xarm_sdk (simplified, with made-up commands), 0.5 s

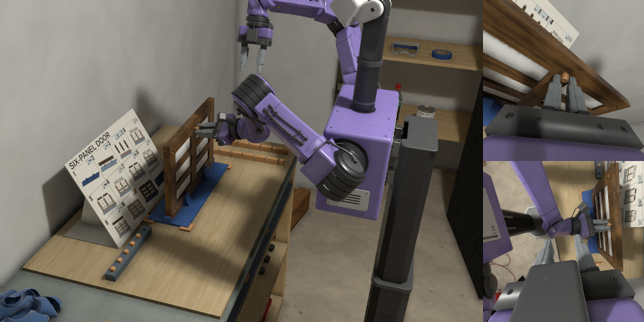R 401 -122 1345, 0 34 -94, 100 0 0, 40. L 565 -124 1108, 95 -17 -28, 0 -86 50, 14. Base. Camera -21 1411 1924, 24 -84 -49, -96 -29 3
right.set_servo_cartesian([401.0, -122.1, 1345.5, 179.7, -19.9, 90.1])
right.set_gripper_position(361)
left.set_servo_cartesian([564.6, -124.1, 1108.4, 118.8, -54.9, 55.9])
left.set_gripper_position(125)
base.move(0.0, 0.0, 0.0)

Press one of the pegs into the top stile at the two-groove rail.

right.set_servo_cartesian([401.0, -122.3, 1345.5, 179.7, -19.9, 90.1])
left.set_servo_cartesian([579.9, -124.9, 1107.8, 118.9, -54.9, 55.6])
left.set_gripper_position(0)
